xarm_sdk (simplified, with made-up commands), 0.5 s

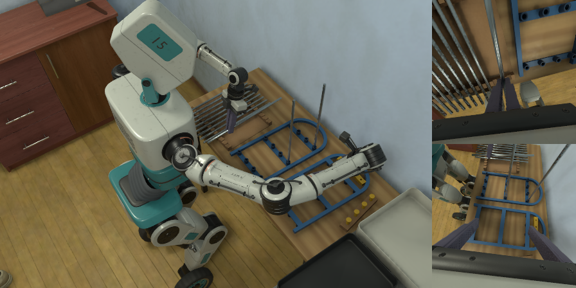R 477 -444 961, 2 54 -84, 100 -4 0, 128. L 360 22 804, -27 -8 -96, -7 -99 10, 8. Base. Camera -246 -1008 2189, 29 56 -78, 84 -54 -8
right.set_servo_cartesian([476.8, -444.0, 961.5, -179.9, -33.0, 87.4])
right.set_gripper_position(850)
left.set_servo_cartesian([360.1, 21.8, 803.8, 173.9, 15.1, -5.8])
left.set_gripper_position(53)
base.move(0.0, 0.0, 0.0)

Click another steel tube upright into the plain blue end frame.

right.set_servo_cartesian([476.8, -444.0, 961.3, -179.9, -32.9, 87.4])
left.set_servo_cartesian([355.4, -28.4, 838.4, 167.4, -2.4, -17.7])
left.set_gripper_position(0)
base.move(0.0, 0.1, 0.0)
